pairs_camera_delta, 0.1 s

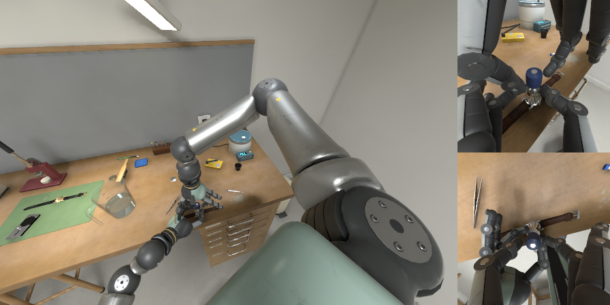R -134 223 648, -1 75 66, 100 -5 8, 34, tips 0 -27 144, 23 97 134, 0 24 146, -23 99 132. L -138 251 665, 42 -24 88, 88 34 -32, 20, tips 0 19 144, 23 -78 145, 0 -18 146, -23 -78 145. Base. Head -39 41. Camera 670, 0 -75 -66

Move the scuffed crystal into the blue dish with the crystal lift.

R: position x=+0 y=+0 z=+1 rotation rx=+0.5 ry=-17.5 rz=-15.4 thumb thumb_x=+0 thumb_y=+0 thumb_z=+1 index index_x=+0 index_y=+7 index_z=-6 middle middle_x=+0 middle_y=+0 middle_z=+0 ring ring_x=+0 ring_y=+3 ring_z=-3 | L: position x=+0 y=+0 z=+1 rotation rx=-0.1 ry=+0.0 rz=-0.1 grip=-15 thumb thumb_x=+0 thumb_y=-23 thumb_z=-10 index index_x=+0 index_y=+0 index_z=+0 middle middle_x=+0 middle_y=+37 middle_z=-21 ring ring_x=+0 ring_y=+0 ring_z=+0 | base forward=+0 left=+0 turn_left=+0.0
